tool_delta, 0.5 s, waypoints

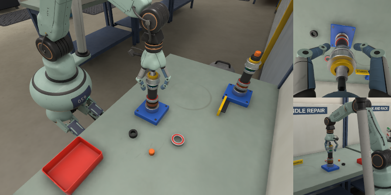R 22 424 536, 0 100 0, 83 0 56, 69, tips 0 -43 147, 36 21 146, -37 21 146. Base. Camera 597, 0 68 73, 100 0 0

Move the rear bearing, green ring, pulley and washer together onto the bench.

R500500502500500500469t500516500i488493500m512493500 B500500500
